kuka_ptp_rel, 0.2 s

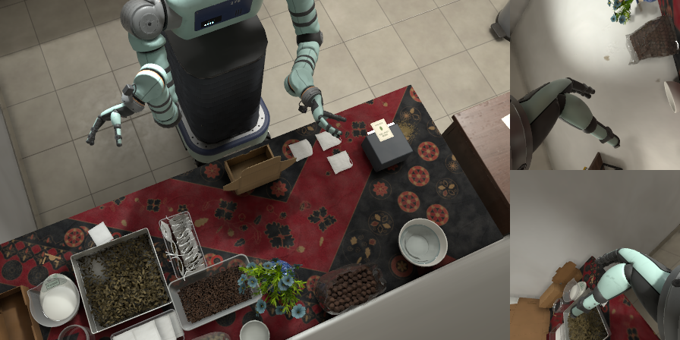R joints 46 9 24 143 66 141 -131, 404 -460 1074, 81 -55 -20, -58 -71 -40, 81, tips 13 -10 103, 18 89 104, 3 90 105. L joints 24 16 -23 119 -42 -54 16, 573 184 955, 79 61 -11, -56 62 -56, 81, tips 13 10 103, 18 -89 104, 3 -90 105. Torso joints 179. Base. Camera 1036 -356 2318, -30 17 -94, 41 91 4

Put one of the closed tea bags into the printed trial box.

R: PTP_REL {A1 -0.25, A2 0.02, A3 -0.07, A4 0.02, A5 0.08, A6 0.03, A7 0.18}
L: PTP_REL {A1 3.05, A2 -2.00, A3 -1.44, A4 -1.14, A5 16.49, A6 -20.57, A7 18.30}
